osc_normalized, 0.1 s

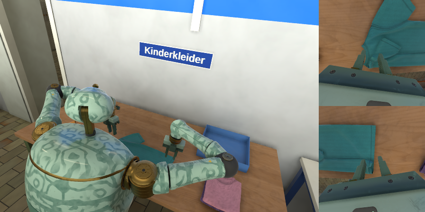R 434 -227 911, -2 11 -99, 18 -98 -11, 35. L 448 179 913, -2 -10 -99, -21 -97 11, 36. Base. Camera -277 -437 1665, 79 33 -51, 42 -90 6

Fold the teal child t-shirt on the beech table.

[0.025, 0.005, -0.005, -0.013, 0.003, 0.080, 0.36, 0.052, -0.029, -0.001, 0.015, 0.001, -0.098, 0.34, 0.000, 0.000, 0.000]
